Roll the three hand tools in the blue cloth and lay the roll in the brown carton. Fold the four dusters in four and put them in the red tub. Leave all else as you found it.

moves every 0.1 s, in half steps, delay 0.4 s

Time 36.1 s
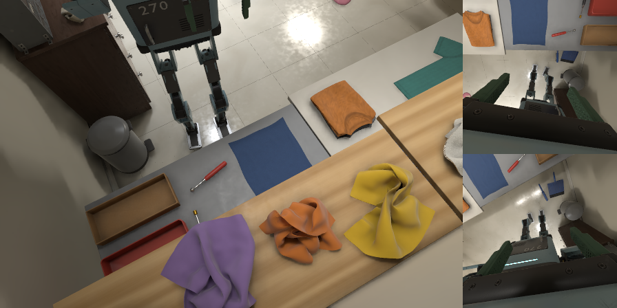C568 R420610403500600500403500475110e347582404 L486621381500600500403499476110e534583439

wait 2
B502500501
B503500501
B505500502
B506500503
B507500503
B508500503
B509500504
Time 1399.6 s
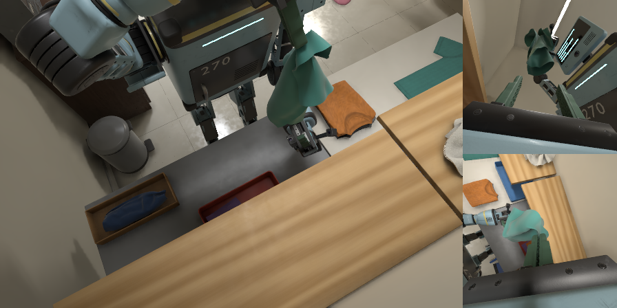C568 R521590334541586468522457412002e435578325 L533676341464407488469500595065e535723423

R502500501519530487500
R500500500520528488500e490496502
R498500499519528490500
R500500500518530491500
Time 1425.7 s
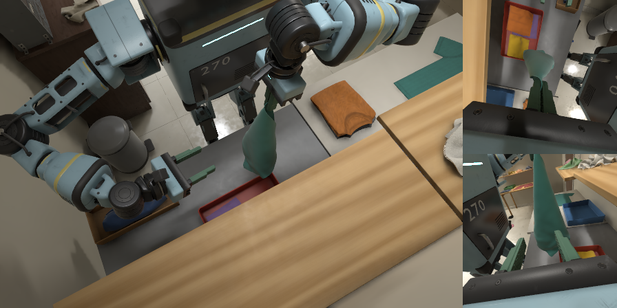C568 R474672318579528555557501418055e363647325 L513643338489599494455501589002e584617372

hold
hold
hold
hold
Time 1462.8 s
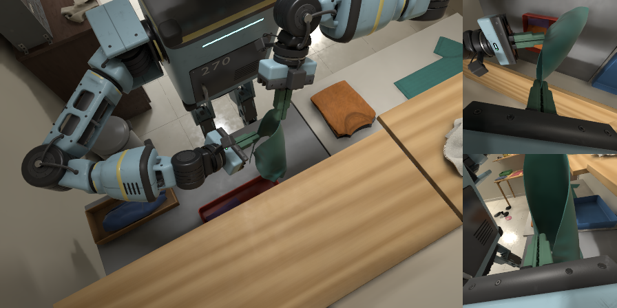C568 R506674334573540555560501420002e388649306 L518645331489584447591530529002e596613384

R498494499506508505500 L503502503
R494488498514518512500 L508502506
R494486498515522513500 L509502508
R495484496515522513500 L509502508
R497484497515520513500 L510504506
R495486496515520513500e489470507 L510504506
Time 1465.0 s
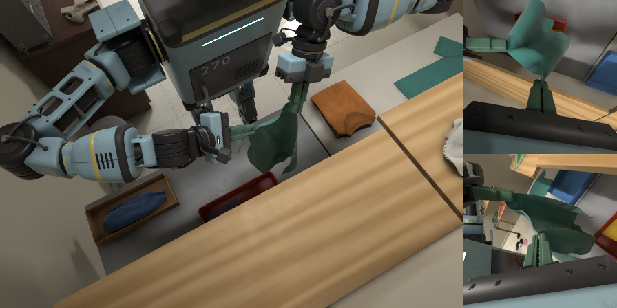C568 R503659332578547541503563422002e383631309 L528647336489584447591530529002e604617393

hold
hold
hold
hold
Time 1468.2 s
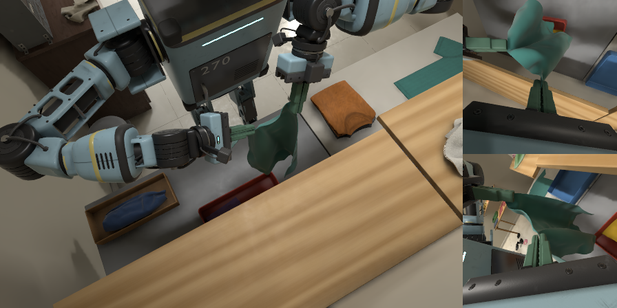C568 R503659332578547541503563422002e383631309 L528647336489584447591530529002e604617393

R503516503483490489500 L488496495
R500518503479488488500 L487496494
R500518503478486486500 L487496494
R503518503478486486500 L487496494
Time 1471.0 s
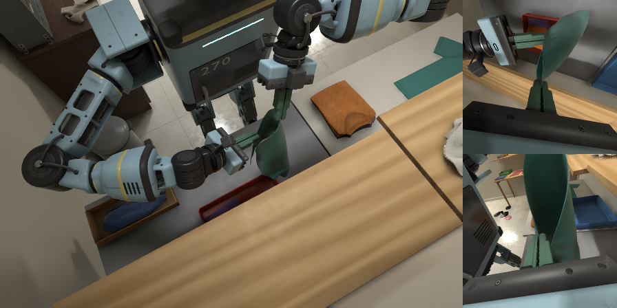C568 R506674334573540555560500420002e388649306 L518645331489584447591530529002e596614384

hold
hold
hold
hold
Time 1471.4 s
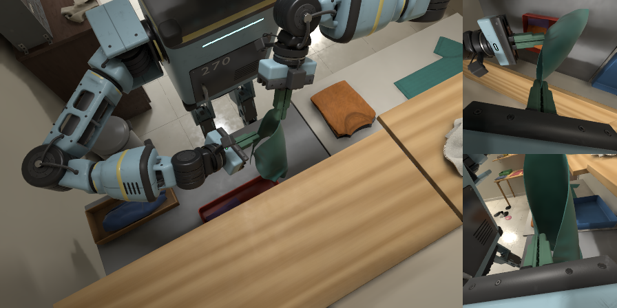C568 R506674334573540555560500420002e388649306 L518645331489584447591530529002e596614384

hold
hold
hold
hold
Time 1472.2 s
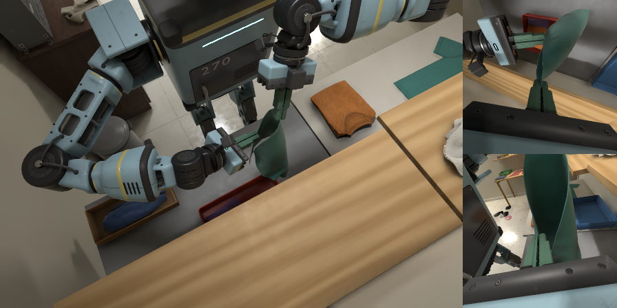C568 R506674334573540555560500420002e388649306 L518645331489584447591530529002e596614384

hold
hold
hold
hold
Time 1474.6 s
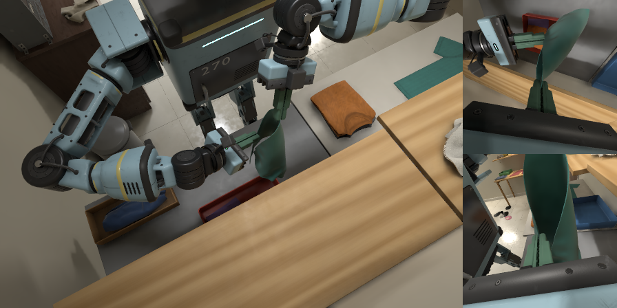C568 R506674334573540555560500420002e388649306 L518645331489584447591530529002e596614384

hold
hold
hold
hold
hold
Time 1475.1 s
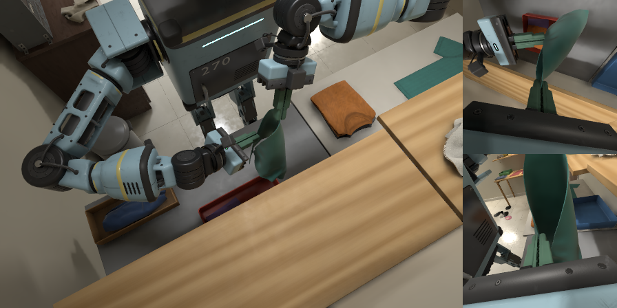C568 R506674334573540555560500420002e388649306 L518645331489584447591530529002e596614384

hold
R497500503500500500522
R495500509
R498502512
R504504511
R508504509
R508502509
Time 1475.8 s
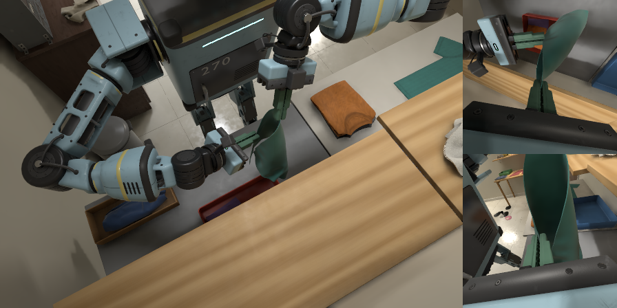C568 R506674334573540555560500420010e388649306 L518645331489584447591530529002e596614384

R508502509
R508502509
R508504509
R509504508
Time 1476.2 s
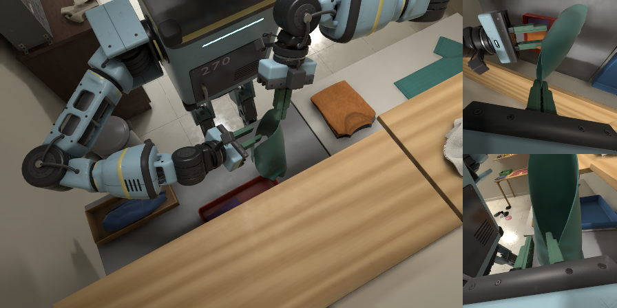C568 R506674337573540555560500420024e389649306 L518645331489584447591530529002e596614384

hold
hold
hold
hold
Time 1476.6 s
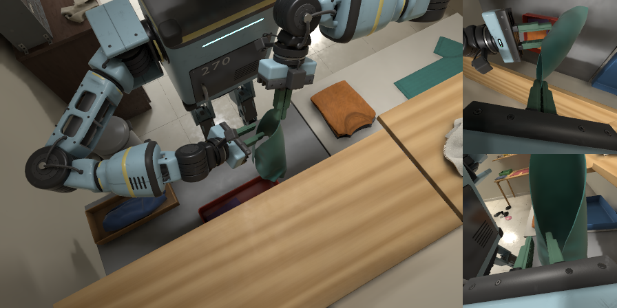C568 R508675339573540555560500420024e391649305 L518645331489584447591530529002e596614384

hold
hold
R500500500500500500494
hold
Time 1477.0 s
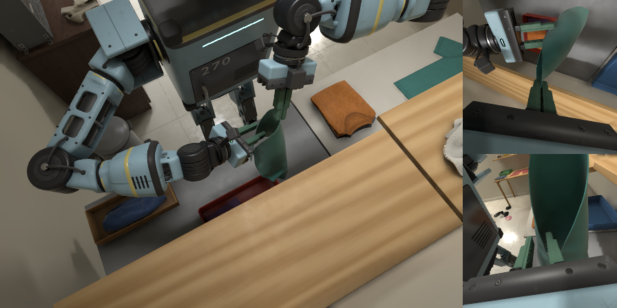C568 R509675339573540555560500420024e391649304 L518645331489584447591530529002e596614384

R500500500500500500494
R500500500500500500494
R500500500500500500495
hold
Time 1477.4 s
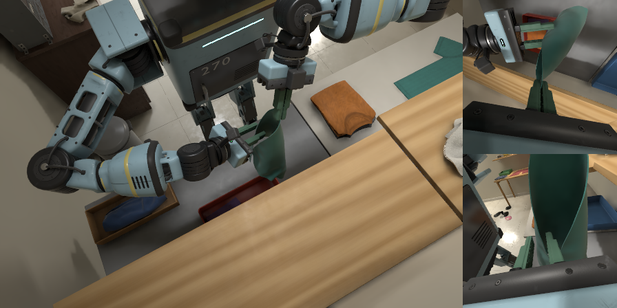C568 R509675339573540555560500420021e391649304 L518645331489584447591530529002e596614384

hold
hold
hold
hold
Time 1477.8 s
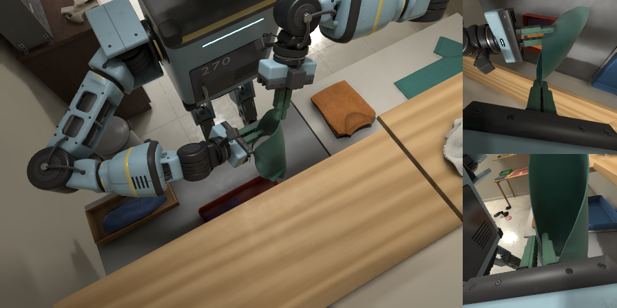C568 R509675339573540555560500420010e391649304 L518645331489584447591530529002e596614384

hold
hold
hold
hold
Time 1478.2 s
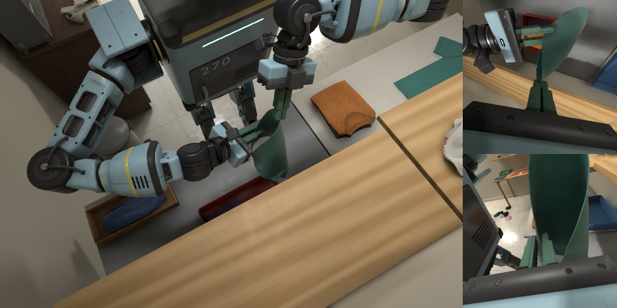C568 R509675339573540555560500420010e391649304 L518645331489584447591530529002e596614384

hold
hold
hold
hold
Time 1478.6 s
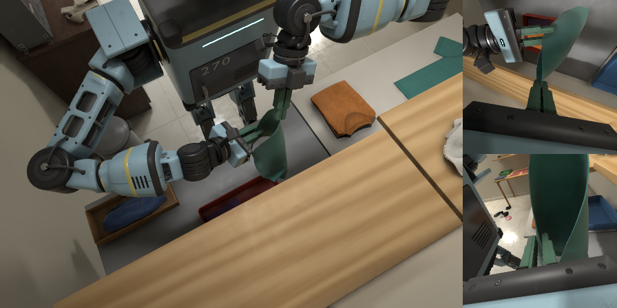C568 R509675339573540555560500420010e391649304 L518645331489584447591530529002e596614384

hold
hold
hold
hold
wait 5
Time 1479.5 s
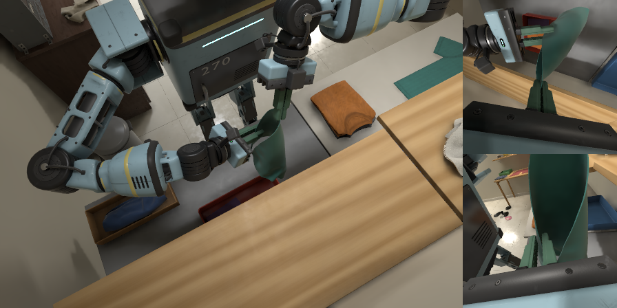C568 R509675339573540555560500420010e391649304 L518645331489584447591530529002e596614384

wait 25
R500500500500500500497
hold
R500500500500500500497
hold
hold
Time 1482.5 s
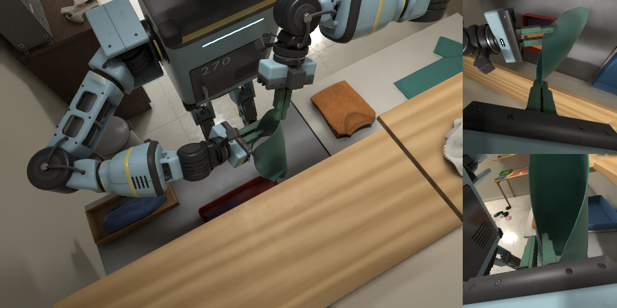C568 R509675339573540555560500420010e391649304 L518645331489584447591530529002e596614384

hold
hold
R500500500500500500504
hold
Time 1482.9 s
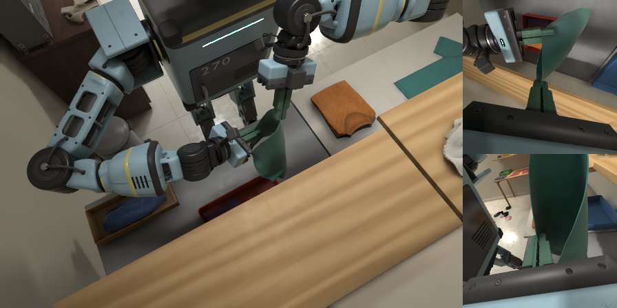C568 R509675339573540555560500420002e391649304 L518645331489584447591530529002e596614384

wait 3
R497494497508510506500e493482502 L507502504
R494486492514518512500 L512502507
R492482491515520513500 L515502510
R494482492515520513500 L515504510
R494482492515522513500 L514504509
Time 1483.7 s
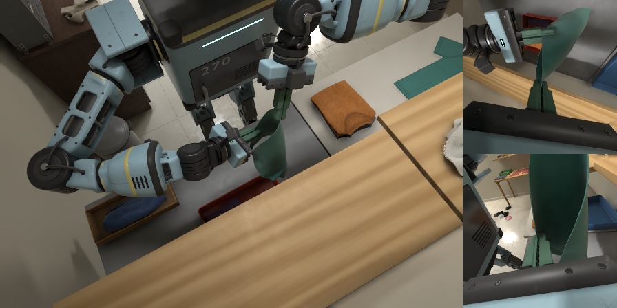C568 R509675339573540555560501420002e391649304 L518645331489584447591530529002e596614384

R495482491515522513500 L514502509
R495482491517520511500 L515502507
R496482492517518511500 L515504507
R498482493518516513500 L515504507
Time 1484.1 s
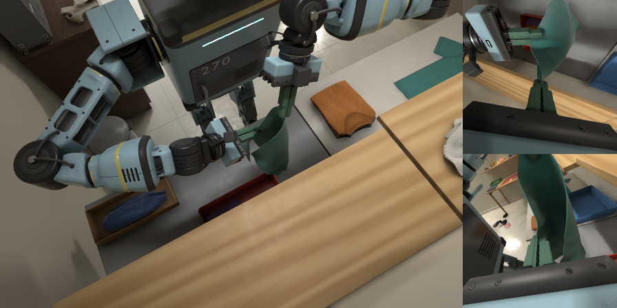C568 R507671337577542548545517412002e388644306 L521646333489584447591530529002e598615386

R500482494521514515500e499474502 L513502506
R498482496522514514500e500474503 L513502506
R498480496521514512500 L513502506
R500482494522512514500 L513504506
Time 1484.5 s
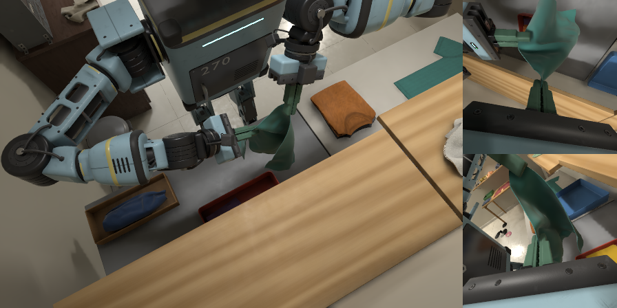C568 R506668336580543542531530410002e385638307 L524646334489584447591530529002e601616389

R500480494522512514500 L513502506
R500480494522512514500 L513502506
R500480494521512512500 L512502505
R501488496512508507500
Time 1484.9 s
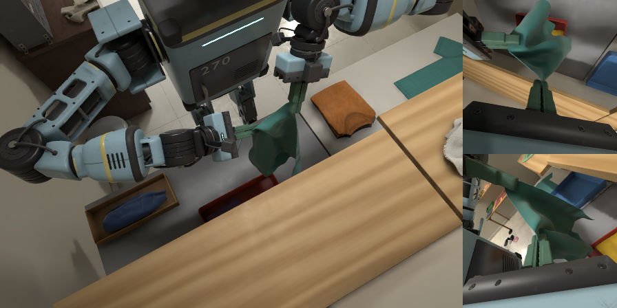C568 R506663334579545540516549414002e385633308 L527647336489584447591530529002e603617392

hold
L502500501
hold
hold
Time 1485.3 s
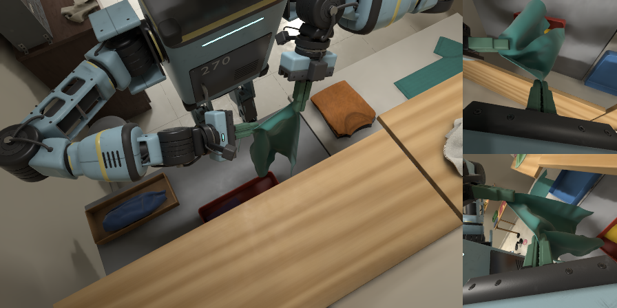C568 R506659333578547541503562422002e385630308 L530647337489584447591531529002e605618394

hold
hold
hold
hold
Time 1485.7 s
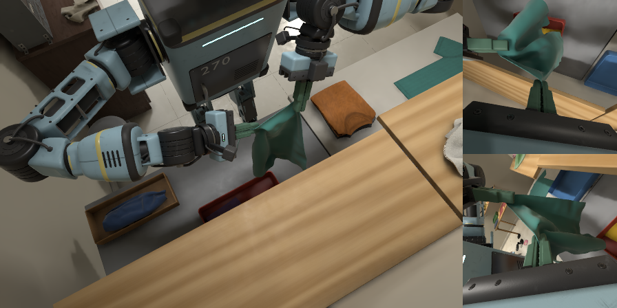C568 R506659333579547541503563422002e386630308 L530647337489584447591530529002e606618395

hold
hold
hold
hold
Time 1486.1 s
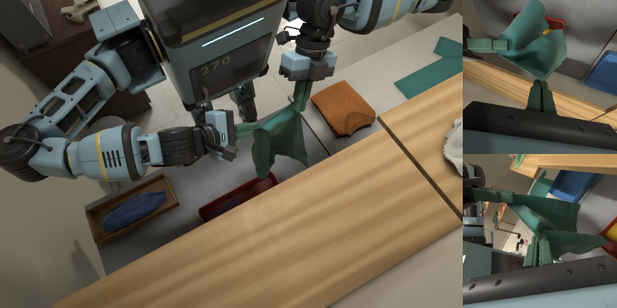C568 R506659333579547541503563422002e386630308 L530647337489584447591530529002e606618395

hold
hold
hold
hold
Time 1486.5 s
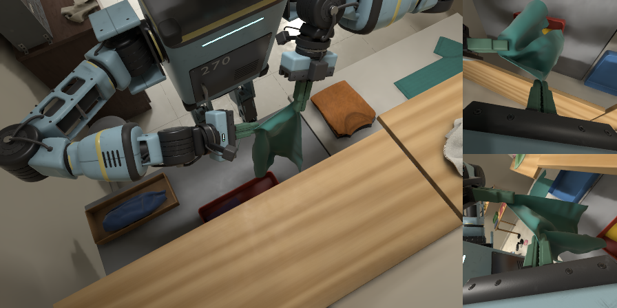C568 R506659333579547541503563422002e386630308 L530647337489584447591530529002e606618395

hold
hold
hold
hold
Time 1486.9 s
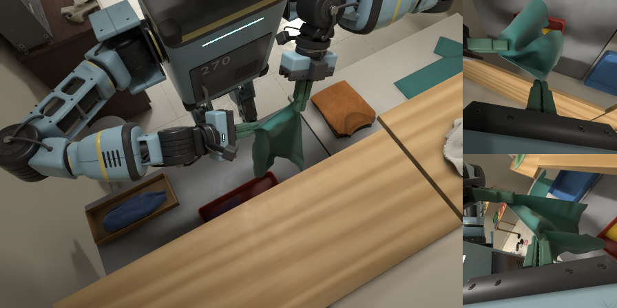C568 R506659333579547541503563422002e386630308 L530647337489584447591530529002e606618395

hold
hold
hold
hold
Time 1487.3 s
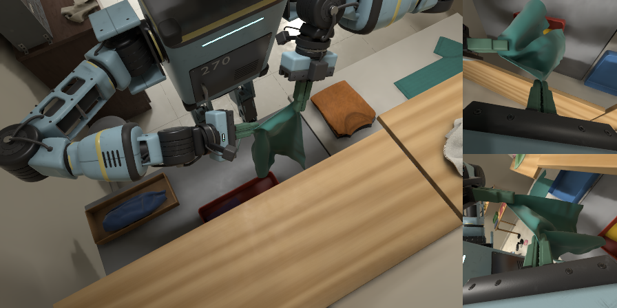C568 R506659333579547541503563422002e386630308 L530647337489584447591530529002e606618395

hold
hold
hold
hold
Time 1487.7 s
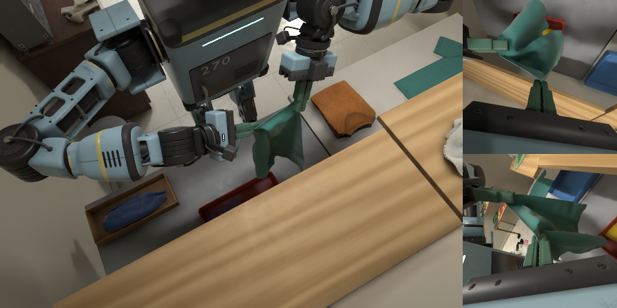C568 R506659333579547541503563422002e386630308 L530647337489584447591530529002e606618395

hold
hold
hold
hold
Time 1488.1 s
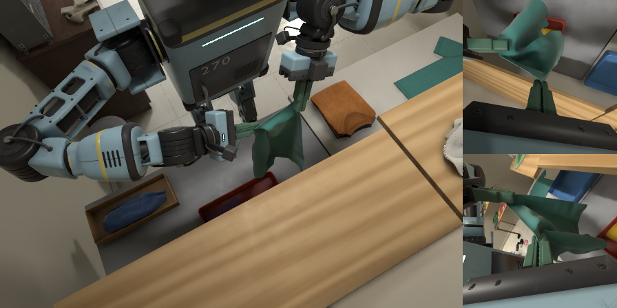C568 R506659333579547541503563422002e386630308 L530647337489584447591530529002e606618395

hold
hold
hold
hold
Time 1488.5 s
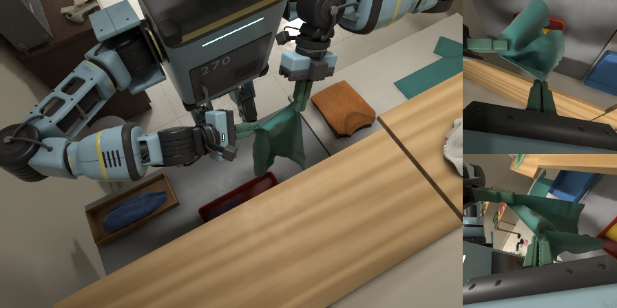C568 R506659333579547541503563422002e386630308 L530647337489584447591530529002e606618395

hold
hold
hold
hold
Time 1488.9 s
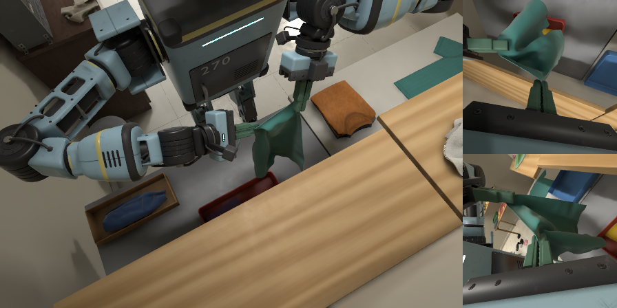C568 R506659333579547541503563422002e386630308 L530647337489584447591530529002e606618395

L500500500501500498528
L498502499
L497502497
L495502496
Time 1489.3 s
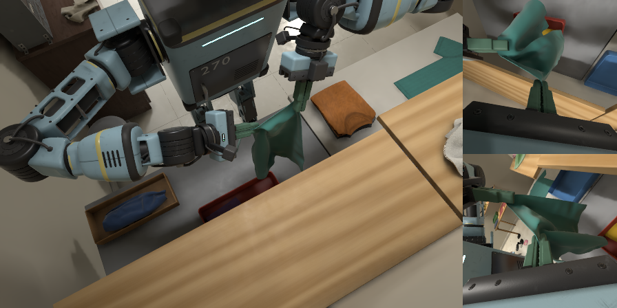C568 R506659333579547541503563422002e386630308 L530647337489584447591530529002e606618395

L494502498
hold
hold
hold
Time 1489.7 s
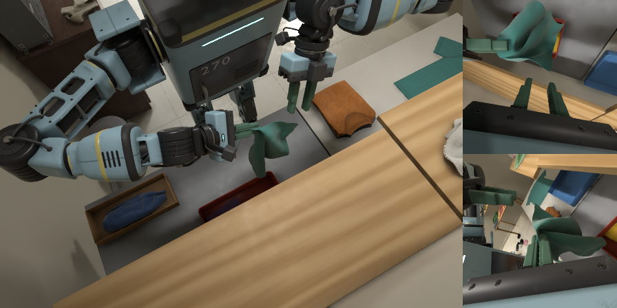C568 R506659333579547540503563422002e385630308 L529647337490584447591530530030e605618394

hold
hold
hold
hold
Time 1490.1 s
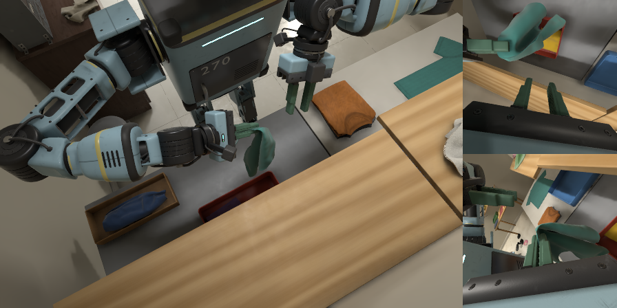C568 R506659333579547540503563422002e385630308 L529648336490584447591530530030e605618393

hold
hold
hold
hold
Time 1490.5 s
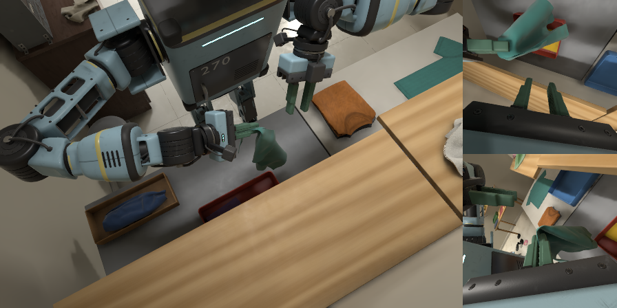C568 R506659333579547540503563422002e385630308 L529648336490584447591530529030e605618393

hold
hold
hold
hold
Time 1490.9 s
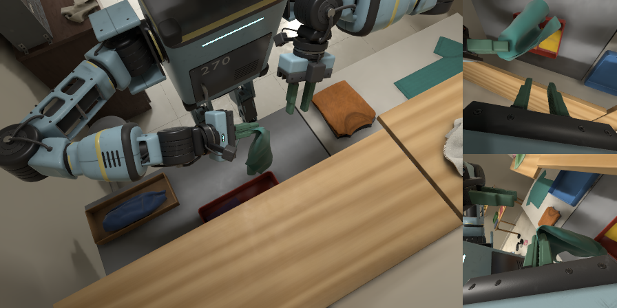C568 R506659333579547540503563422002e385630308 L529648336490584447591530529030e605618393

hold
R498500499504502501500 L504496501512496505535
R497500500507504504500 L510492503522492508500
R498498499507504504500 L512492505525490508500
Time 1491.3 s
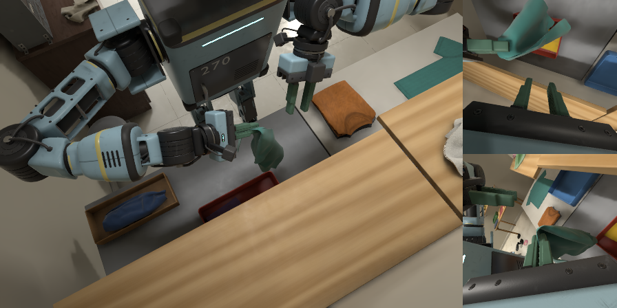C568 R506659333579547540503563422002e385630308 L529648336490584447591530530030e605618393

R498498499507504504500 L510494506525490508500
R497498497509504502500 L510494506526490509500
R498498499509504502500 L510494506526490509500
R498496499507506504500 L510496506526490509500
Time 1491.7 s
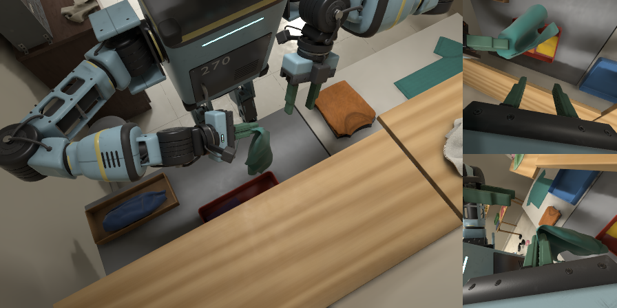C568 R506659333579547541500565424002e385630308 L530647337488589456588530536057e604618393

R498494499507506504500 L511496509525490508500
R498496499509504502500 L512498510525490508500
R500496500509504502500 L509498511526490509500
R501496498507504504500 L509498511528490508500e497498495
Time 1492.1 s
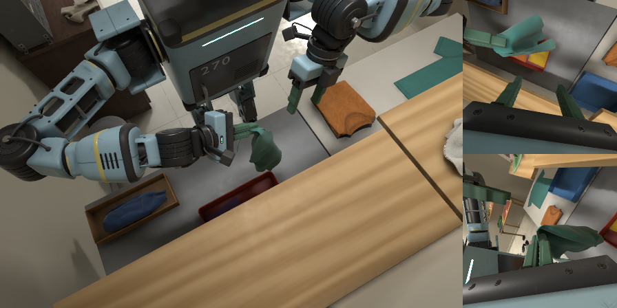C568 R505659333579546541496570429002e385630308 L532645338484595473583527548065e604618392

R500494497507504504500e499490502 L512498510526490506500e497496497
R498494499509504502500 L512498510525490508500
R500492500509504502500 L511496512526490509500
R500494500507504504500 L511500512526488509500
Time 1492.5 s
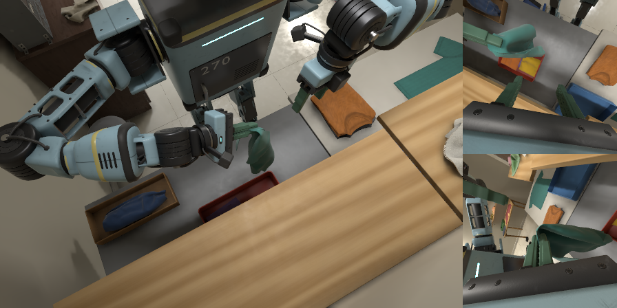C568 R505658333579545541492574433002e384630308 L535645341479597492577522560065e603619390

R500492500507504504500 L511498512525488508500
R500494500509504502500 L511498512525490508500
R500494500509504502500 L510498513526490509500
R500492500507504504500 L511498512524488509500
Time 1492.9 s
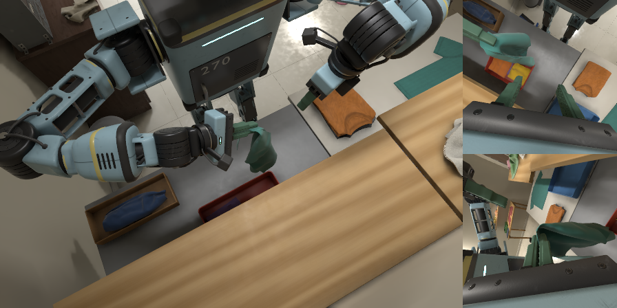C568 R505656332580544541489578438002e384628309 L537644343473596509571513569065e603619390

R501492498507506504500 L512498510519486511500
R501490498509506505500 L511502512514484514500
R500488500509504505500 L511506512507480516500e525516532
R502486501509504505500 L511508512504478517500e531516541
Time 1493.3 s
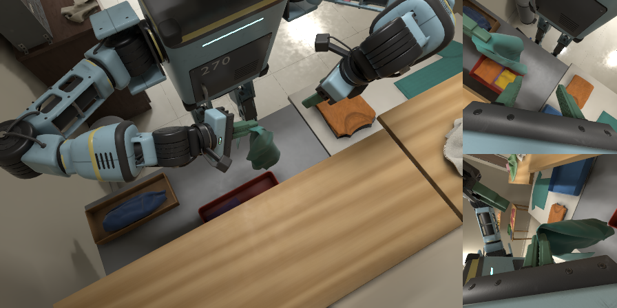C568 R505655332580544541485581443002e384628309 L540644346466591525564504576065e603621389

R502484501508506506500 L513510513506478518500
R503482500508506506500 L514516514506478518500
R503480500509504505500 L516516516504478517500
R503480500510504506500 L514520517506476518500
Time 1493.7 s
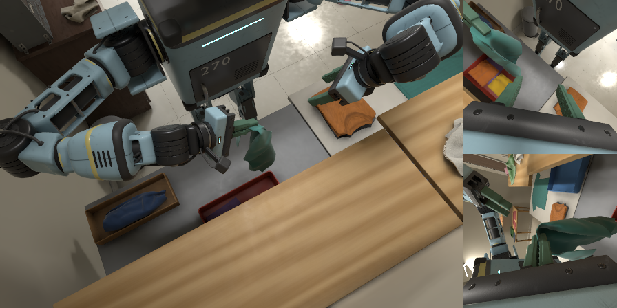C568 R505652332580544541480584449002e384626309 L542644348452584527553503585065e607625393

R503476500510506506500 L514522517506476518500
R503476500509506505500 L514524517506478518500
R502476501509506505500e503478505 L514526517506478518500
R502476501509506505500 L513526516504478517500
